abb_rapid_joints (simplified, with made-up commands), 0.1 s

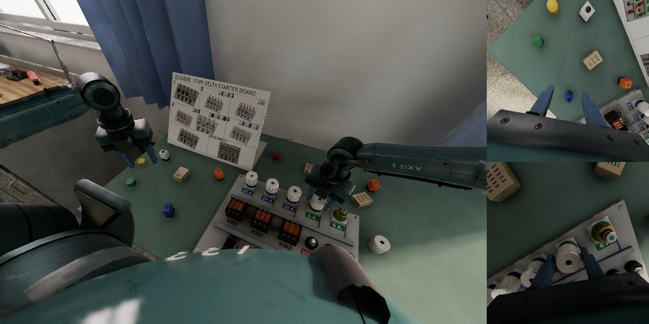R joints 93 16 -118 87 -85 63 87, 465 -54 56, 0 0 -100, -30 -95 0, 48. L joints 118 102 -118 121 85 -92 -119, 302 448 171, 2 -1 -100, 65 -76 2, 52. Torso joints 421. Base. Head 25 47. Camera 102 34 549, 62 29 -73, 42 -91 0
T_ROB_R: MoveAbsJ [92.6,15.9,-118.4,87.1,-85.5,62.6,87.0], v10, fine, tool0;
T_ROB_R: g_MoveTo 48.2;
T_ROB_L: MoveAbsJ [118.4,102.5,-117.9,121.4,85.2,-92.0,-119.0], v10, fine, tool0;
T_ROB_L: g_MoveTo 52.2;
Set_torso [421.3];
Set_base [0.0,0.0,0.0];
Set_head [24.9,47.0];

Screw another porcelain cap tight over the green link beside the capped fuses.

T_ROB_R: MoveAbsJ [91.8,16.3,-117.3,87.1,-86.5,63.5,57.3], v50, fine, tool0;
T_ROB_L: MoveAbsJ [118.4,102.5,-117.8,121.4,85.3,-92.0,-119.0], v10, fine, tool0;
